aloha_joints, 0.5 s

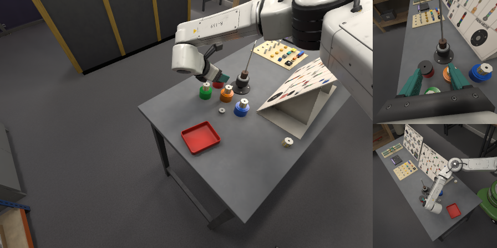R joints 44 92 -118 71 -126 91 124, 880 -290 115, 3 -80 -60, -100 -3 0, 65. Torso joints 454. Base. Head -36 54. Camera 502 152 545, 48 -34 -81, -59 -81 0
[0.762, 1.599, -2.053, 1.237, -2.205, 1.589, 2.159, 0.70, 0.454, 0.000, 0.000, 0.000, -0.627, 0.943]

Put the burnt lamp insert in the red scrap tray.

[0.921, 1.586, -2.095, 1.192, -2.244, 1.448, 2.081, 0.51, 0.454, 0.000, 0.000, 0.000, -0.626, 0.943]
